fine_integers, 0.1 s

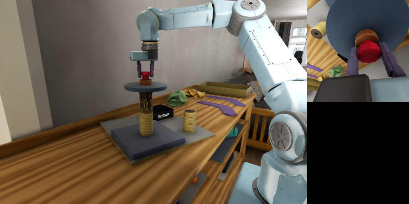R 548 -46 292, 1 -1 -100, 58 82 0, 38. Camera 127 489 361, 58 -77 -26, -80 -60 0
54754,-4598,29206,9497,29858,-80,3822

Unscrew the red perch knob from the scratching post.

55148,-4682,29306,6069,30821,-75,2862
